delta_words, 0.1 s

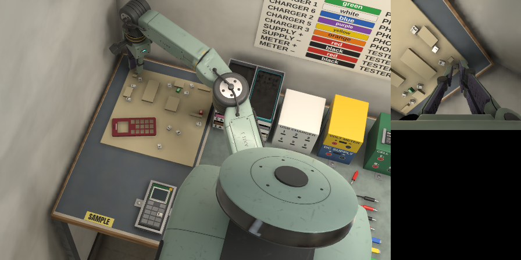R -101 1485 1110, 0 100 0, -53 0 85, 13. Base. Camera 1525, 5 86 51, 100 -5 0

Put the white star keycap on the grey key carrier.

R down 12 tipaway 0 B500500500
